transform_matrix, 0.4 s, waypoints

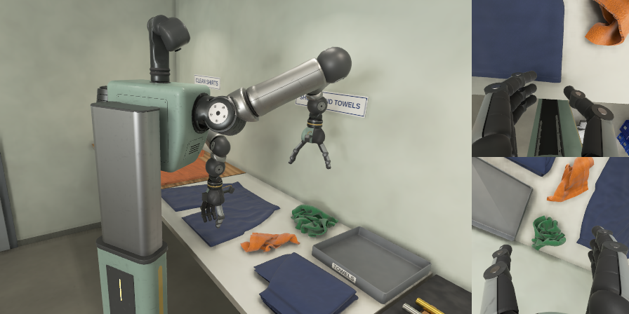R 431 -455 345, 0 0 -100, 0 100 0, 126, tips 0 -75 145, 23 74 147, 0 74 147, -23 74 147. L 199 -141 102, 0 0 -100, -52 -85 0, 44, tips 0 32 145, 23 -30 147, 0 -30 147, -23 -30 147. Base. Camera -782 -659 722, 87 39 -30, 42 -91 5
right matrix: -1.000 0.000 -0.002 0.431 0.000 1.000 0.002 -0.455 0.002 0.002 -1.000 0.345; gripper: 0.126; thumb: 0.000 -0.075 0.145; index: 0.023 0.074 0.147; middle: 0.000 0.074 0.147; ring: -0.023 0.074 0.147
left matrix: 0.854 -0.520 0.003 0.199 -0.520 -0.854 0.000 -0.141 0.002 -0.001 -1.000 0.102; gripper: 0.044; thumb: 0.000 0.032 0.145; index: 0.023 -0.030 0.147; middle: 0.000 -0.030 0.147; ring: -0.023 -0.030 0.147
base: 0.000 0.000 0.000

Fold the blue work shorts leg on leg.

left matrix: 0.854 -0.520 0.005 0.197 -0.520 -0.854 -0.002 -0.143 0.005 -0.001 -1.000 0.072; gripper: 0.045; index: 0.023 -0.031 0.147; middle: 0.000 -0.031 0.147; ring: -0.023 -0.031 0.147
